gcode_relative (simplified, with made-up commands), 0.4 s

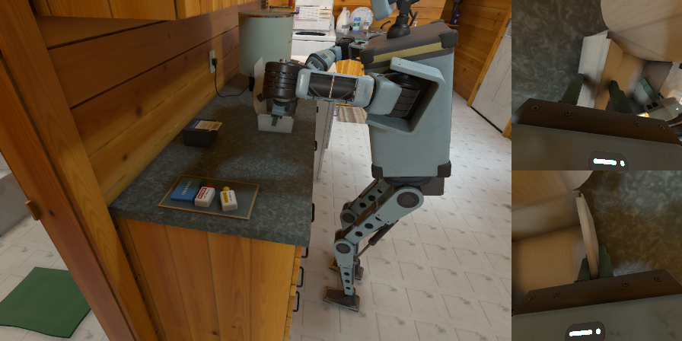R 524 -190 25, 52 11 -85, 20 -98 0, 9. L 477 21 61, 30 -40 -87, 19 -86 47, 47. Base. Camera 96 1127 564, 32 -76 -56, -92 -40 1

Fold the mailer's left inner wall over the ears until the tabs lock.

T1 G91 G1 X0.0 Y0.0 Z0.0 A0.0 B0.0 C0.0 S6.1
T2 G91 G1 X0.8 Y-1.2 Z-18.7 A16.1 B3.3 C0.4 S36.6
